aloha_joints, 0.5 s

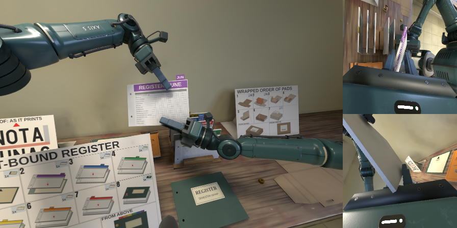R joints 80 50 -98 124 104 20 -151, 434 16 257, 40 91 15, 54 -10 -83, 14. L joints 120 16 -107 56 -22 90 -44, 498 4 364, -29 -59 -76, -94 4 33, 25. Torso joints 341. Base. Camera 119 -2 491, 84 -2 -54, -2 -100 0
[2.092, 0.273, -1.870, 0.974, -0.380, 1.564, -0.774, 0.23, 1.398, 0.873, -1.706, 2.170, 1.818, 0.350, -2.630, 0.13, 0.341, 0.000, 0.000, 0.000]

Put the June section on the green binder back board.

[2.066, 0.210, -1.930, 0.975, -0.422, 1.428, -0.803, 0.21, 1.638, 0.522, -1.886, 1.959, 2.313, 0.403, -2.616, 0.00, 0.339, 0.000, 0.000, 0.000]
